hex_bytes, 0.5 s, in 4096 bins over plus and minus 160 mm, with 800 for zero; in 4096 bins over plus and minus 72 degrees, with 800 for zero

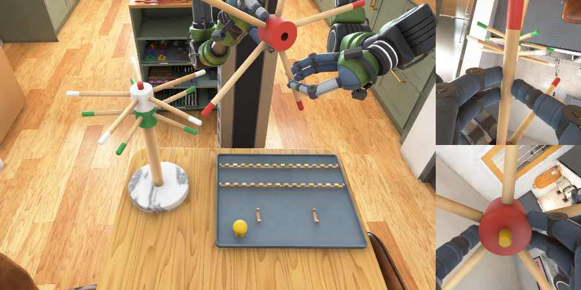R 98 276 596, 38 -7 -92, 50 85 14, 42, tips 0 -34 145, 12 25 145, -12 26 146. L 157 378 582, -88 40 25, -21 15 -97, 5, tips 0 10 143, 12 -12 146, -12 -12 146. Base. Camera 1762, 0 69 72, 100 0 0

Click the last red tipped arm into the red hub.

7F37AF7FE800800800C828008197E68008008008007EF7F6869804808800800800FFF800800800800800800800800800800800800
